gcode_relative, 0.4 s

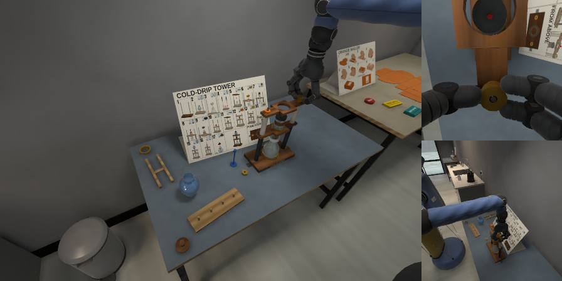R 792 -534 324, 0 0 -100, 98 21 0, 18, tips 0 -22 157, 15 18 159, -15 19 159. Base. Head -10 43. Camera 137 -24 775, 72 -13 -69, -18 -98 -1

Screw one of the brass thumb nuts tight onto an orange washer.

G91 G1 X0.1 Y1.5 Z-0.3 A-0.3 B0.2 C-41.0 S3.3
